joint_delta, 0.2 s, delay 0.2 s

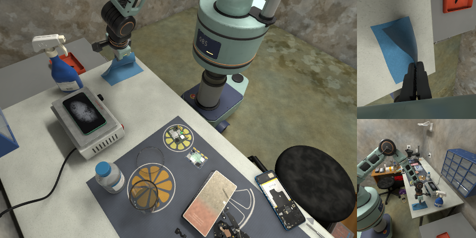R joints -14 52 -25 106 -7 25 5, 557 -138 53, 0 -39 -92, 0 -92 39, 2. Torso joints 129. Camera 805 465 579, -40 -37 -84, -75 66 7

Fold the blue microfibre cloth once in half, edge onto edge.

R432527448503486498550503
